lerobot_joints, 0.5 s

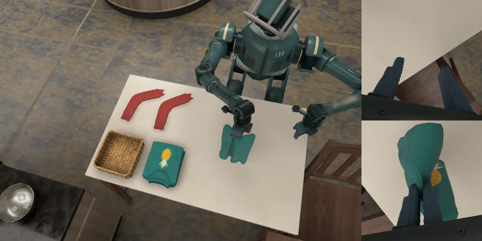R joints 105 8 -79 55 93 -106 -29, 560 -45 261, 8 1 -100, -98 21 -7, 7. L joints 104 54 -90 107 -79 98 -86, 434 240 164, 0 0 -100, -64 76 0, 50. Torso joints 306. Base. Camera 1095 -58 1407, -42 -20 -88, -28 96 -8
{"right_j1.pos": 105.5, "right_j2.pos": 7.6, "right_j3.pos": -79.1, "right_j4.pos": 55.3, "right_j5.pos": 92.5, "right_j6.pos": -106.1, "right_j7.pos": -29.0, "right_grip.pos": 6, "left_j1.pos": 103.6, "left_j2.pos": 53.8, "left_j3.pos": -90.4, "left_j4.pos": 106.9, "left_j5.pos": -79.2, "left_j6.pos": 97.9, "left_j7.pos": -86.1, "left_grip.pos": 45, "t1.pos": 306.3, "forward.pos": 0.0, "left.pos": 0.0, "turn_left.pos": 0.0}

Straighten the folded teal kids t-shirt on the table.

{"right_j1.pos": 105.2, "right_j2.pos": 10.5, "right_j3.pos": -78.6, "right_j4.pos": 57.2, "right_j5.pos": 92.4, "right_j6.pos": -107.0, "right_j7.pos": -19.5, "right_grip.pos": 5, "left_j1.pos": 103.6, "left_j2.pos": 53.9, "left_j3.pos": -90.4, "left_j4.pos": 106.9, "left_j5.pos": -79.2, "left_j6.pos": 97.9, "left_j7.pos": -86.1, "left_grip.pos": 45, "t1.pos": 306.3, "forward.pos": -0.1, "left.pos": 0.0, "turn_left.pos": 0.0}
